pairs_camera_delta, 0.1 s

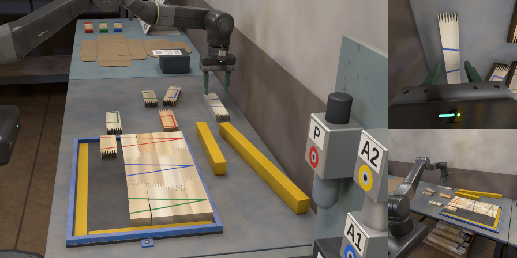R 74 -128 1648, -3 92 40, -98 5 -18, 57. Base. Camera 619, 2 -91 -41

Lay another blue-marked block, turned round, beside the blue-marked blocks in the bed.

position x=+1 y=+6 z=+3 rotation rx=+0.2 ry=+0.1 rz=-0.3 | base forward=+0 left=+0 turn_left=+0.0
